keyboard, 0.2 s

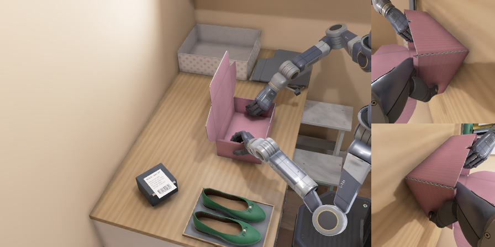R 201 1172 1300, -61 71 35, -33 17 -93, 14, tips 9 32 122, 21 59 123, 4 61 123, -13 63 121, -28 65 109. L 100 1158 1042, -68 70 22, -34 -3 -94, 11, tips 13 -38 122, 21 -64 124, 4 -62 124, -12 -62 122, -28 -64 109. Base. Camera 2009, -6 69 72, 100 9 0

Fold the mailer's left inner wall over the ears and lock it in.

R> x1 L> d1 f7 k1 j1 x10 thumb 1 -2 -1 index 1 2 -1 middle 0 1 -1 ring 0 1 0 little 1 1 0
